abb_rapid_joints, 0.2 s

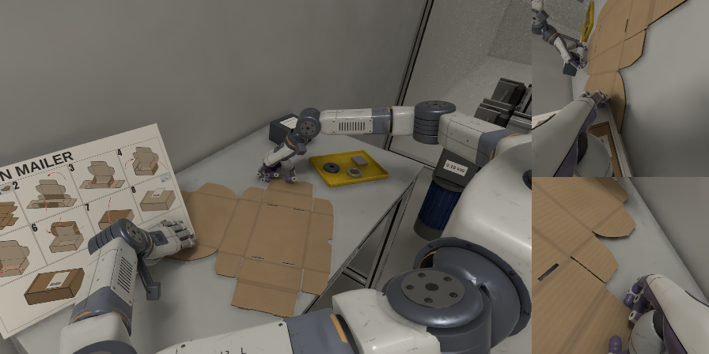R joints 77 34 -91 68 85 -52 -4, 667 -176 1, -14 -11 -98, 77 62 -18, 29, tips 16 17 107, 16 77 107, 6 44 74, -10 40 66, -22 39 60. L joints 69 58 -85 86 112 -40 -88, 610 269 11, 46 0 -89, -1 100 0, 96, tips 15 36 106, 21 -130 107, 4 -131 108, -12 -131 104, -31 -125 83. Torso joints 690. Base. Camera 41 519 675, 57 -58 -57, -68 -73 7
T_ROB_R: MoveAbsJ [77.4,33.7,-90.9,68.5,84.9,-52.0,-4.2], vmax, fine, tool0;
T_ROB_R: g_MoveTo 28.6;
T_ROB_R: Set_thumb [15.8,16.7,107.1];
T_ROB_R: Set_index [16.1,76.7,107.0];
T_ROB_R: Set_middle [6.4,43.8,74.3];
T_ROB_R: Set_ring [-10.0,40.3,66.2];
T_ROB_R: Set_little [-21.5,38.9,60.0];
T_ROB_L: MoveAbsJ [68.7,58.4,-84.9,86.4,112.0,-40.4,-88.4], vmax, fine, tool0;
T_ROB_L: g_MoveTo 96.0;
T_ROB_L: Set_thumb [14.7,36.4,106.3];
T_ROB_L: Set_index [20.8,-129.6,107.0];
T_ROB_L: Set_middle [3.8,-130.6,108.1];
T_ROB_L: Set_ring [-12.3,-130.5,104.1];
T_ROB_L: Set_little [-30.8,-125.0,83.3];
Set_torso [689.8];
Set_base [0.0,0.0,0.0];

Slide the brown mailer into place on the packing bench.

T_ROB_R: MoveAbsJ [77.3,34.1,-91.1,69.3,84.5,-51.9,-3.4], vmax, fine, tool0;
T_ROB_R: Set_thumb [15.8,16.0,107.0];
T_ROB_R: Set_index [15.1,75.7,107.8];
T_ROB_R: Set_middle [6.4,43.5,74.7];
T_ROB_R: Set_ring [-10.1,40.5,66.2];
T_ROB_R: Set_little [-21.4,38.9,60.0];
T_ROB_L: MoveAbsJ [68.7,57.9,-84.9,85.6,112.0,-40.6,-88.5], vmax, fine, tool0;
T_ROB_L: Set_thumb [14.8,36.6,106.1];
T_ROB_L: Set_index [21.2,-129.6,107.6];
T_ROB_L: Set_middle [3.9,-130.6,108.8];
T_ROB_L: Set_ring [-13.2,-129.6,106.0];
T_ROB_L: Set_little [-30.4,-124.8,84.0];
Set_base [0.0,0.1,0.0];
